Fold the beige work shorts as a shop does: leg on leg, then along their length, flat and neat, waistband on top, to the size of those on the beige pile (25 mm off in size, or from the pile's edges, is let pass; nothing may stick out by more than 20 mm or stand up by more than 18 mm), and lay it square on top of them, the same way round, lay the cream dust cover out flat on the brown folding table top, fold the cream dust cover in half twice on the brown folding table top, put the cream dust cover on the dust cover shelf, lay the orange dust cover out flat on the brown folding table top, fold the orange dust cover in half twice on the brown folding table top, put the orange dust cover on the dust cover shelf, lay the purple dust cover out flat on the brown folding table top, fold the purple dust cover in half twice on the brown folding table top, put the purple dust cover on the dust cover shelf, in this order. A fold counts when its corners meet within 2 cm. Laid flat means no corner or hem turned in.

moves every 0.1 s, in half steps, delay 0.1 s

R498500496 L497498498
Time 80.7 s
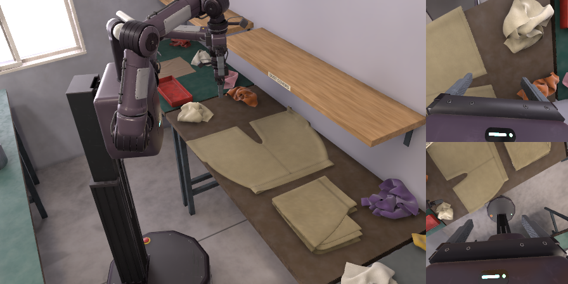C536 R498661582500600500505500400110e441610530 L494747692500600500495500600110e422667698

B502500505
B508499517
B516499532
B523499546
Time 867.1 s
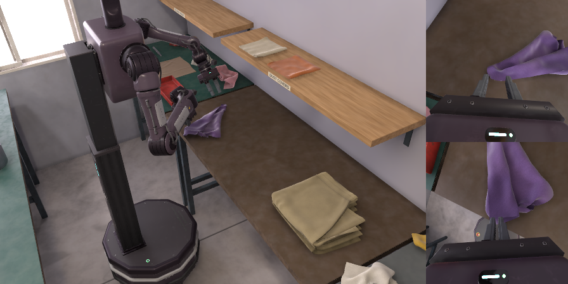C536 R453779670507595529582511444000e435732573 L489774733537582456425498434038e395686756

R509522509479508501500
R504518505487504500500
R504512502494502499500
R503510499497502501500
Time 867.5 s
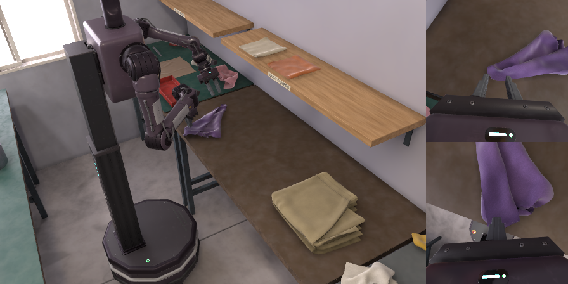C536 R455784672508598516579503439000e432734582 L489774733537582456425498434038e395686756

R502510496
R499514497
R498518499
R498518499
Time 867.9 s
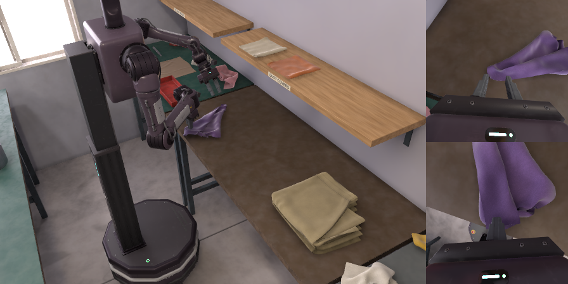C536 R455787672508599515579503438000e436734581 L489774733537582456425498434038e395686756

R501520498
R499520497
R499518497
R498514499
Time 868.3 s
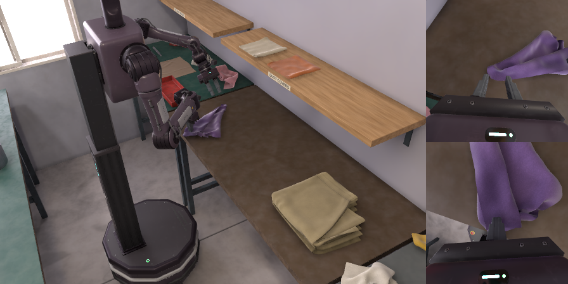C536 R455791672508599515579503438000e441733580 L489774733537582456425498434038e395686756

R498508499
R497504501
R497502505 L499498497
R495502509
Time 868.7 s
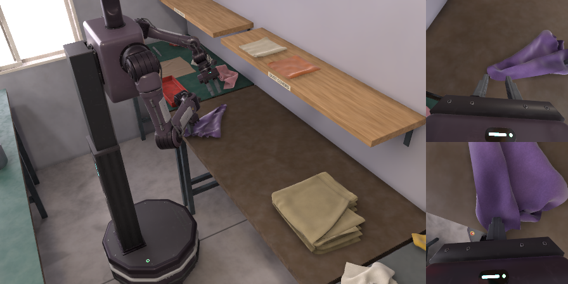C536 R455793673508599515579503438000e442733580 L489774733537582456425498434038e395686756

R494500512
R493500514
R493500514
R494500515
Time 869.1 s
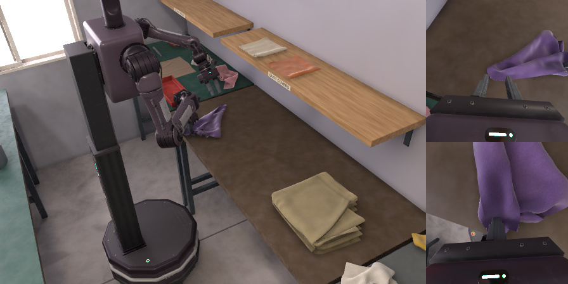C536 R454793676508599515579503438000e442733583 L489774733537582456425498434038e395686756

R494500515
R493500514
R493502514
R494502515
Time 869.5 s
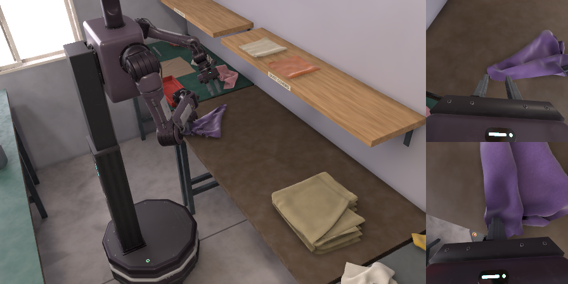C536 R453793680508599515579503438000e443733586 L489774733537582456425498434038e395686756

R494500515
R493500514
R493500514
R495502513
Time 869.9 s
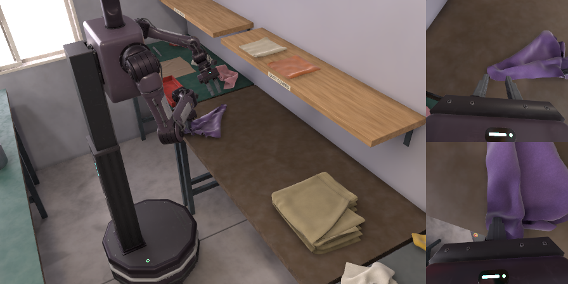C536 R451794684508599515579503438000e443733590 L489774733537582456425498434038e395686756

R495502513
R494502515e512496520
R494502515
R495502509
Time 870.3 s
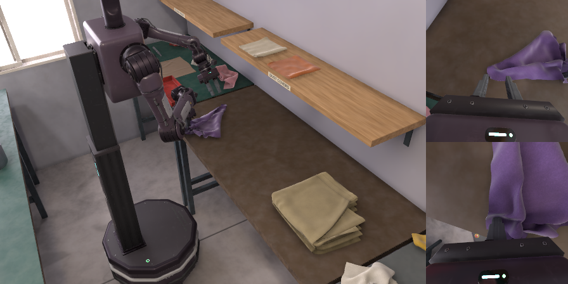C536 R450794687508599515579503438000e445732593 L489774733537582456425498434038e395686756

R495502504
hold
hold
hold
